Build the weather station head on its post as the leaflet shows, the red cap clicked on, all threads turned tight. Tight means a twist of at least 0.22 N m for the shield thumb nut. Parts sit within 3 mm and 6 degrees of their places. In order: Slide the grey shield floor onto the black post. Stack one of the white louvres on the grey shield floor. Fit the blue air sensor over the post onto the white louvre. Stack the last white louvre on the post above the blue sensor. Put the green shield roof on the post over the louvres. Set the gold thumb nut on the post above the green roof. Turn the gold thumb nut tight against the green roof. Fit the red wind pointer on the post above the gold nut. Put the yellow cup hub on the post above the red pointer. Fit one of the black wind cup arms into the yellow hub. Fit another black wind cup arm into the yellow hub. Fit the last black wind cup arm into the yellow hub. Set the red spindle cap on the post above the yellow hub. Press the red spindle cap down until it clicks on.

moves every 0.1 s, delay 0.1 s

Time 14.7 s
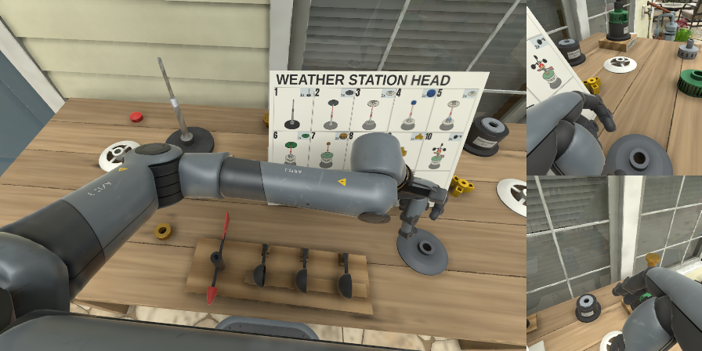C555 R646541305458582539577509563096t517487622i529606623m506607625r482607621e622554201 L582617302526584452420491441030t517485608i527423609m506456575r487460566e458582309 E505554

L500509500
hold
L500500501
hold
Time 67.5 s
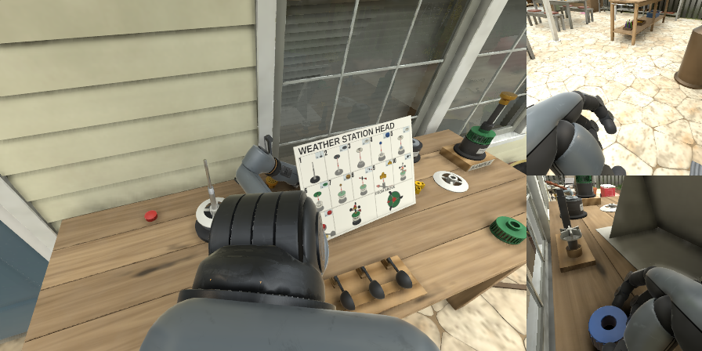C543 R530659423515582555593506465024t517518608i526573609m506544575r487540567e520616319 L355606131451582529538491592024t517482607i526426609m506457575r487460567e472569105 E415542

Rm500500497r500500497
Rt501508498i500492498m500500497r500500497
Rm500500497r500500497
Rm500500497r500500497
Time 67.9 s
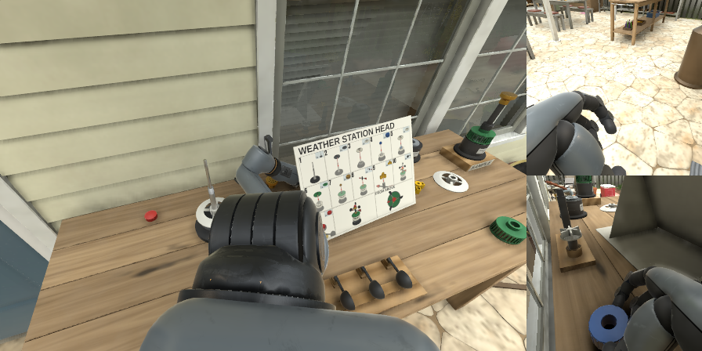C543 R530659423515582555593506465023t517519608i526573608m506544571r487540562e520616319 L355606131451582529538491592024t517482607i526426609m506457575r487460567e472569105 E415542

hold
R500498500m500500497r500500497
R500495500
R500492499
R500489499t501508498m500500497r500501498
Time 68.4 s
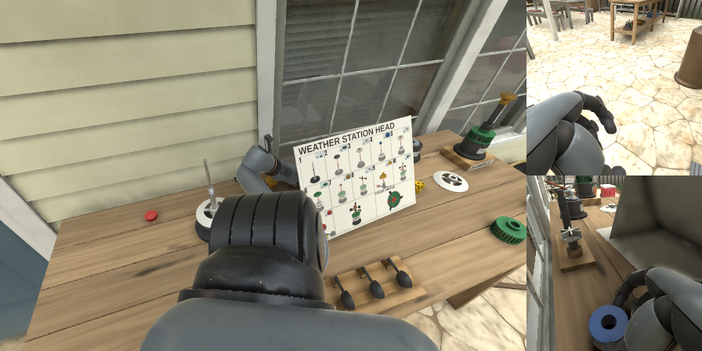C543 R529659423515582555593507465023t517519608i526573608m506544567r487540559e520616319 L355606131451582529538491592024t517482607i526426609m506457575r487460567e472569105 E415542

R500483500500498500500e508498500
R499474501500494500500e513497498
R497467501500489500500m500501499r500502499e516497495
R496463501500485500500e519496492
